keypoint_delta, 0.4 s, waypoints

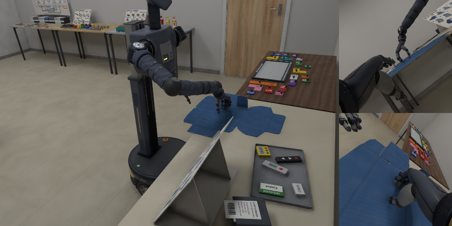R 277 785 1452, 1 100 1, 58 -2 82, 40, tips 15 19 124, 21 74 125, 4 74 125, -12 75 121, -28 77 109. L 121 797 1653, 54 63 -56, -44 77 46, 96, tips 15 13 123, 21 -106 124, 4 -107 126, -13 -107 122, -28 -101 104. Base. Camera 1543, -3 48 88, 100 6 0

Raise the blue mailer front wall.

R499514500497499495501499503t500500500i500501500m500500500r500500500l500500500 L456572443525482477508463499t500501500i500500500m500500500r500500500l499497498 B500500500
